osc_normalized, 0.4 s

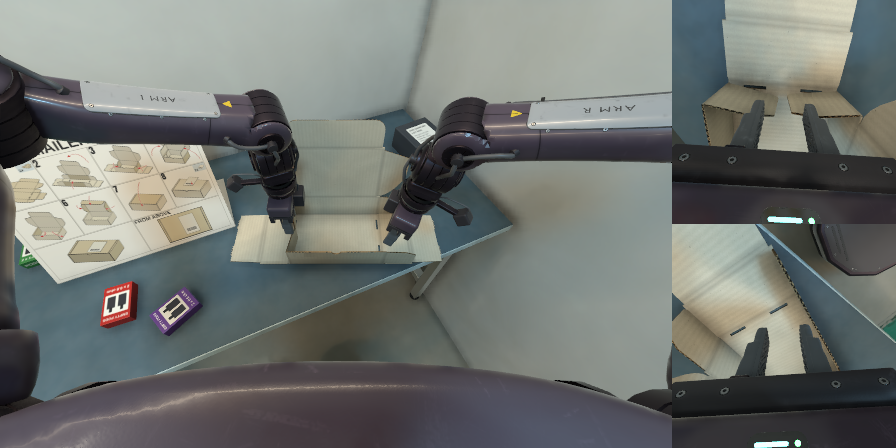R 439 -127 901, 2 18 -98, -91 42 6, 32. L 490 110 878, 1 -1 -100, 100 0 1, 40. Base. Head 0 56. Camera 121 -1 1413, 56 0 -83, 0 -100 0

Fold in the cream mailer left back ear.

[-0.363, -0.217, -0.158, 0.121, -0.115, 0.613, 1.00, 0.000, -0.002, 0.000, 0.000, 0.000, 0.000, 0.20, 0.000, 0.000, 0.000, 0.000, 0.000]
